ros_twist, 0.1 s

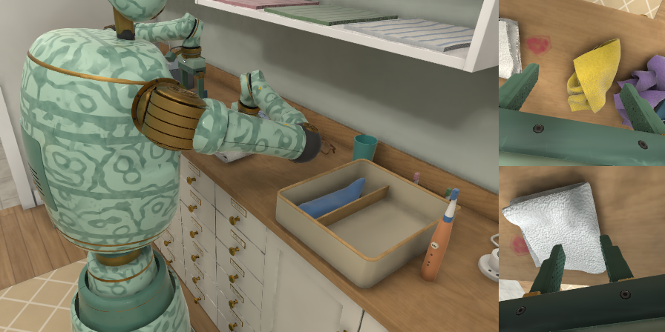R 438 53 60, -1 28 -96, 3 -96 -28, 44. L 401 295 162, 0 0 -100, 1 100 0, 100. Base. Camera -200 -855 600, 52 70 -49, 81 -58 3

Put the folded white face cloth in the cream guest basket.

right_twist: {linear: {x: 0.000, y: 0.000, z: -0.039}, angular: {x: 0.00, y: 0.00, z: 0.00}}
right_gripper: {position: 0.044}
left_twist: {linear: {x: 0.000, y: 0.000, z: 0.000}, angular: {x: 0.00, y: 0.00, z: 0.00}}
left_gripper: {position: 0.100}
cmd_vel: {linear: {x: 0.000, y: 0.000}, angular: {z: 0.00}}
